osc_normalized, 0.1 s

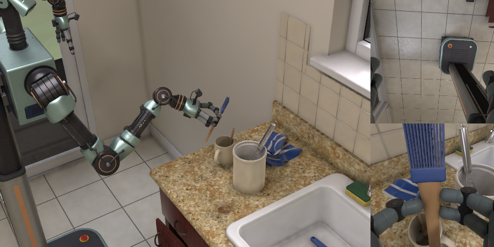R 633 -434 225, 75 -52 -41, -56 -83 2, 17, tips 0 -19 130, 12 16 131, -12 15 130. L 314 327 316, 0 0 -100, 0 -100 0, 126, tips 0 75 145, 12 -74 147, -12 -74 147. Camera -253 -1779 1339, 39 72 -58, 86 -51 -5

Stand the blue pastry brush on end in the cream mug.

[0.072, 0.065, 0.055, -0.084, -0.035, 0.067, 0.96, 0.000, 0.000, 0.000, 0.000, 0.000, 0.000, 0.000, 0.000, 0.000, 0.000, 0.003, -0.001, 0.000, 0.000, 0.000, -1.00, 0.000, 0.000, 0.000, 0.000, 0.000, 0.000, 0.000, 0.000, 0.000]
